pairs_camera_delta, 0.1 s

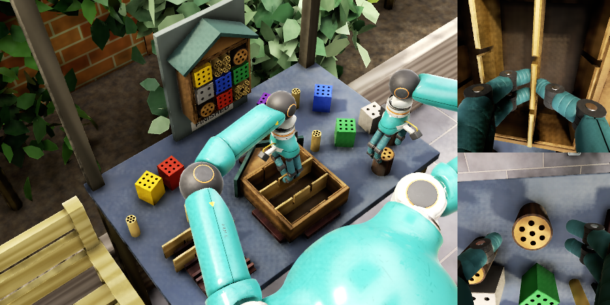R 432 -11 1453, 5 65 76, -80 48 -36, 71, tips 0 -45 146, 12 43 147, -12 43 147. L 156 58 1441, 13 73 67, -59 -49 64, 0, tips 0 9 145, 12 -8 147, -12 -8 146. Base. Camera 1222, -5 -64 -76

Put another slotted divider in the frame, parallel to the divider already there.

R: position x=+0 y=+0 z=+0 grip=+1 thumb thumb_x=+0 thumb_y=+0 thumb_z=-1 index index_x=+0 index_y=+0 index_z=+0 middle middle_x=+0 middle_y=+0 middle_z=+0 | L: position x=+0 y=+5 z=+6 rotation rx=+0.0 ry=-0.1 rz=+0.0 thumb thumb_x=+0 thumb_y=-23 thumb_z=-13 index index_x=+0 index_y=+19 index_z=-9 middle middle_x=+0 middle_y=+19 middle_z=-10
